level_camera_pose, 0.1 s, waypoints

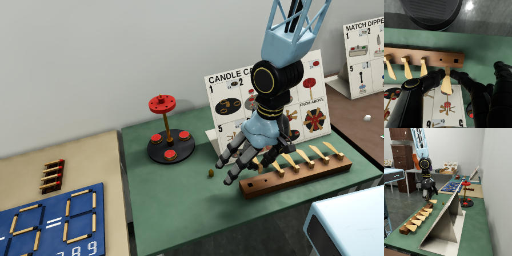R 138 552 480, -6 100 -1, -95 -6 -30, 7, tips 0 -17 175, 30 109 169, 0 13 178, -30 109 170. Camera 653, -6 64 76, 100 10 0
R535638370494600499405494470007t500500500i500500500m500500500r500500500

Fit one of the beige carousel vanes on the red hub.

R528633372494600498408494462000t500509497i500495503m500487494r500496502
